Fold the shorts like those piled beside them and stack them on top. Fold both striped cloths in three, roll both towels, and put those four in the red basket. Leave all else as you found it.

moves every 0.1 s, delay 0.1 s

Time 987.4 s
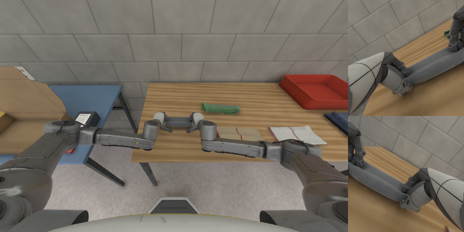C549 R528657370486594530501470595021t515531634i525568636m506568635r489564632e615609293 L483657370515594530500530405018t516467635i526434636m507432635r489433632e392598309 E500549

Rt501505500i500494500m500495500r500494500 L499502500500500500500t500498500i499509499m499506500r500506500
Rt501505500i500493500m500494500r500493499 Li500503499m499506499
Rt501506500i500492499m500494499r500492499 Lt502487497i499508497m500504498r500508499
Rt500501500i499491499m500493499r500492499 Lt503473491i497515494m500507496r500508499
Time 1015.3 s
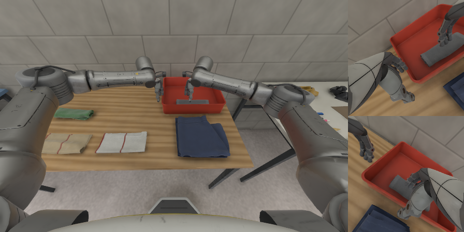C549 R521623397488596475493524597075t511506634i525596635m507597636r489597632e600571324 L476623397512596476494476403074t511494634i525404636m506404635r488403631e403556326 E500549

B500568501
B500571500
B499574500
B499576500
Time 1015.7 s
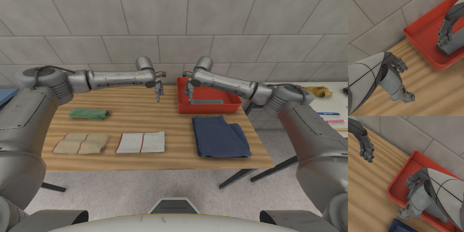C549 R521623397488596475493524597075t511506634i525596635m507597636r489597632e600571324 L476623397512596476494476403074t511494634i525404636m506404635r488403631e404556326 E500549

B500577501
B500578501
B500578500
B500579500
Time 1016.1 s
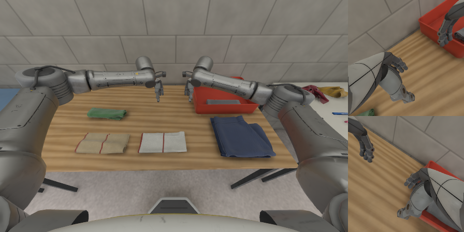C549 R522623397488596475493524597075t511506634i525596635m507597636r489597632e601571324 L476623397513596476494476403074t511494634i525404636m506404635r488403631e404556326 E500549

B500579500
B500577501
B500576501
B500574500
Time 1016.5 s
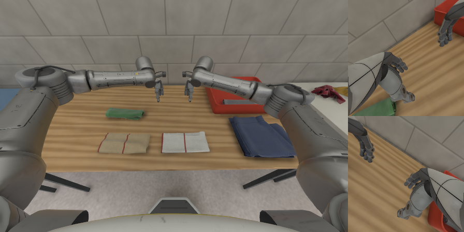C549 R522623397488596475493524597075t511506634i525596635m507597636r489597632e601571324 L477623397513596476494476403074t511494634i525404636m506404635r488403631e404556326 E500549

B500573500
B500571500
B500569501
B500565500
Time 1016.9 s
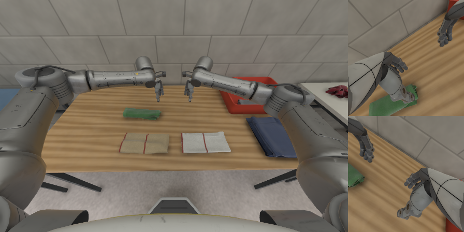C549 R522623397488596475493524597075t511506634i525596635m507597636r489597632e601571324 L477623397513596476494476403074t511494634i525404636m506404635r488403631e404556326 E500549

B500561500
B500558500
B500554501
B500550500
